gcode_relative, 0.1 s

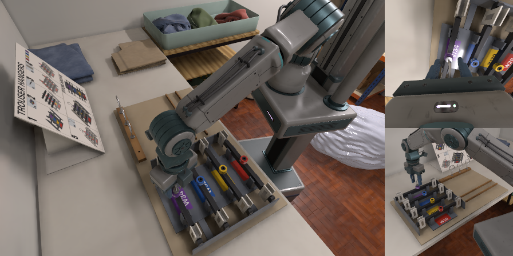R 577 377 122, -1 0 -100, -82 -57 0, 44. Base. Camera 602 630 647, -16 -64 -75, -98 20 4

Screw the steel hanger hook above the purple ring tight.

G91 G1 X0.0 Y0.4 Z-0.5 A0.0 B0.1 C12.7 S58.7
